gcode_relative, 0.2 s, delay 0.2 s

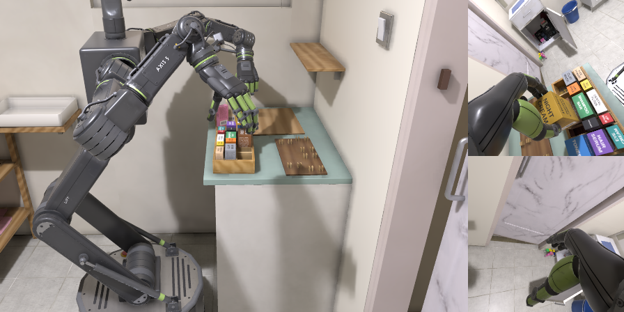R 319 -444 343, -1 -1 -100, 79 -62 0, 96, tips 15 -12 123, 21 106 124, 4 106 125, -13 107 122, -28 104 102. L 432 67 217, 0 1 -100, 6 100 1, 52, tips 17 -11 125, 22 -77 124, 4 -77 125, -10 -40 66, -22 -39 60. Base. Camera 187 -1338 708, 13 88 -45, 99 -15 0

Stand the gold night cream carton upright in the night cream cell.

T2 G91 G1 X-4.4 Y-43.7 Z-12.5 A0.1 B0.0 C-2.5 S36.9
